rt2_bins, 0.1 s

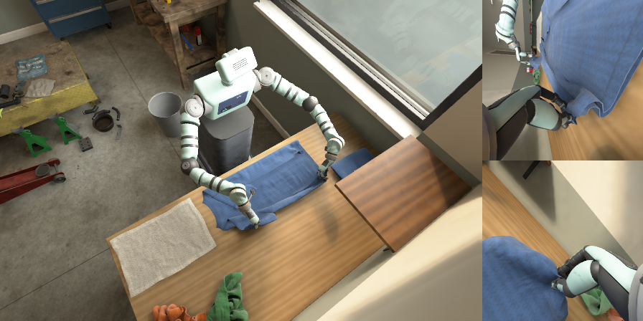R 758 -246 87, 34 0 -94, 94 1 34, 0, tips 13 28 104, 18 40 105, 4 37 105. L 728 248 42, 60 0 -80, -1 100 0, 0, tips 17 -38 103, 19 -51 104, 4 -32 102. Base. Camera 976 -506 1342, -40 28 -88, 53 85 3

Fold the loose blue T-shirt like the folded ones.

0 135 128 123 127 127 126 255 128 128 128 128 128 128 128 128 128 128 128 127 128 128 128 255 128 128 128 128 128 128 128 128 128 128 128 128
